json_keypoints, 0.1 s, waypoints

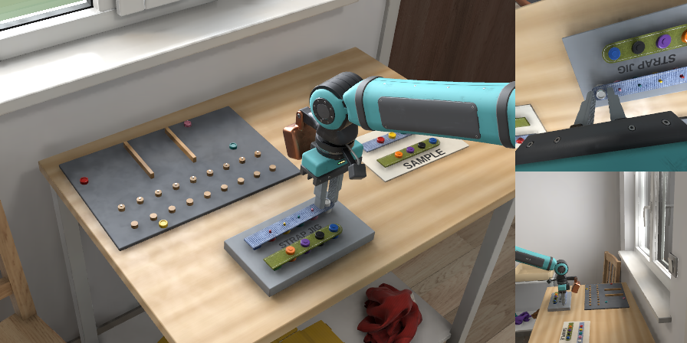R 523 -76 52, 0 0 -100, 30 95 0, 22. Base. Camera 91 809 923, 43 -64 -64, -81 -59 4
{"arm": {"points": [523.3, -75.6, 172.4, 516.7, -96.1, 52.4, 529.5, -55.6, 52.3]}, "base": [0.0, 0.0, 0.000]}

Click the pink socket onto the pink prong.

{"arm": {"points": [522.3, -75.6, 182.3, 516.8, -96.0, 62.3, 529.3, -55.5, 62.3]}, "base": [-0.2, -0.1, 0.000]}
